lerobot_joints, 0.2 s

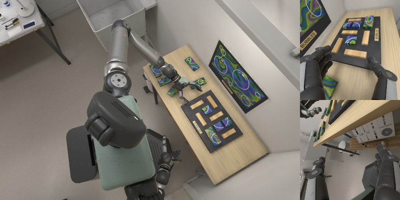R joints -47 16 -10 122 -37 -17 132, 240 -17 -2, 44 72 -53, 33 -68 -65, 126, tips 0 -75 145, 23 74 147, 0 74 147, -23 74 147. L joints 66 79 -116 114 5 9 129, 470 237 87, 50 -68 -53, -86 -44 -26, 93, tips 0 56 145, 23 -55 147, 0 -55 147, -23 -55 147. Torso joints 839. Base. Camera 184 -127 1221, 1 34 -94, 96 -27 -9
{"right_j1.pos": -47.1, "right_j2.pos": 15.6, "right_j3.pos": -9.8, "right_j4.pos": 122.2, "right_j5.pos": -37.3, "right_j6.pos": -16.9, "right_j7.pos": 131.8, "right_grip.pos": 100, "right_thumb_x.pos": 0.0, "right_thumb_y.pos": -75.3, "right_thumb_z.pos": 145.1, "right_index_x.pos": 23.0, "right_index_y.pos": 73.6, "right_index_z.pos": 146.7, "right_middle_x.pos": 0.0, "right_middle_y.pos": 73.6, "right_middle_z.pos": 146.7, "right_ring_x.pos": -23.0, "right_ring_y.pos": 73.6, "right_ring_z.pos": 146.7, "left_j1.pos": 66.2, "left_j2.pos": 78.7, "left_j3.pos": -115.8, "left_j4.pos": 114.0, "left_j5.pos": 5.5, "left_j6.pos": 8.8, "left_j7.pos": 129.2, "left_grip.pos": 74, "left_thumb_x.pos": 0.0, "left_thumb_y.pos": 55.6, "left_thumb_z.pos": 145.3, "left_index_x.pos": 23.0, "left_index_y.pos": -54.9, "left_index_z.pos": 147.2, "left_middle_x.pos": 0.0, "left_middle_y.pos": -55.5, "left_middle_z.pos": 147.0, "left_ring_x.pos": -23.0, "left_ring_y.pos": -54.8, "left_ring_z.pos": 147.5, "t1.pos": 839.2, "forward.pos": 0.0, "left.pos": 0.0, "turn_left.pos": 0.0}

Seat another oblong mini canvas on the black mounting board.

{"right_j1.pos": -47.1, "right_j2.pos": 15.6, "right_j3.pos": -9.8, "right_j4.pos": 122.2, "right_j5.pos": -37.2, "right_j6.pos": -16.9, "right_j7.pos": 131.7, "right_grip.pos": 100, "right_thumb_x.pos": 0.0, "right_thumb_y.pos": -75.3, "right_thumb_z.pos": 145.1, "right_index_x.pos": 23.0, "right_index_y.pos": 73.6, "right_index_z.pos": 146.8, "right_middle_x.pos": 0.0, "right_middle_y.pos": 73.6, "right_middle_z.pos": 146.8, "right_ring_x.pos": -23.0, "right_ring_y.pos": 73.6, "right_ring_z.pos": 146.8, "left_j1.pos": 62.7, "left_j2.pos": 85.6, "left_j3.pos": -116.5, "left_j4.pos": 118.6, "left_j5.pos": 10.4, "left_j6.pos": 4.2, "left_j7.pos": 130.3, "left_grip.pos": 92, "left_thumb_x.pos": 0.0, "left_thumb_y.pos": 68.7, "left_thumb_z.pos": 144.8, "left_index_x.pos": 23.0, "left_index_y.pos": -66.9, "left_index_z.pos": 146.7, "left_middle_x.pos": 0.0, "left_middle_y.pos": -66.4, "left_middle_z.pos": 146.4, "left_ring_x.pos": -23.0, "left_ring_y.pos": -66.8, "left_ring_z.pos": 146.9, "t1.pos": 839.1, "forward.pos": 0.1, "left.pos": 0.0, "turn_left.pos": 0.0}
